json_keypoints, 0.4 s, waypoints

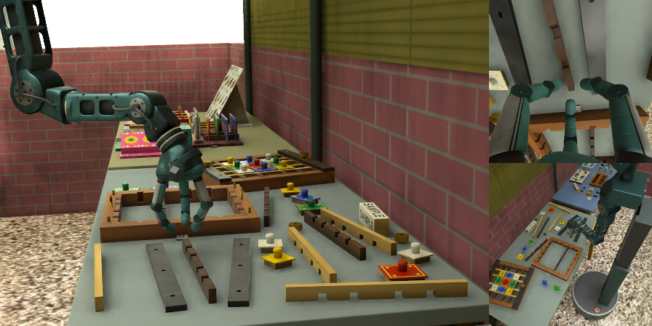R 395 -214 63, 3 0 -100, -76 65 -2, 37, tips 0 -26 152, 23 14 152, -23 13 152. Base. Camera 272 -1560 438, 18 97 -19, 98 -19 -3
{"arm": {"points": [391.5, -213.9, 183.0, 416.0, -232.1, 63.6, 373.3, -195.1, 62.6], "thumb": [0.0, -26.2, 152.2], "index": [23.4, 13.5, 152.2], "middle": [-22.9, 13.2, 151.9]}, "base": [0.0, 0.0, 0.000]}

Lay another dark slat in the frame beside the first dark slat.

{"arm": {"points": [410.3, -337.8, 174.4, 425.2, -361.7, 54.4, 394.6, -314.1, 54.4], "index": [23.4, 13.8, 152.2], "middle": [-22.9, 13.5, 151.9]}}
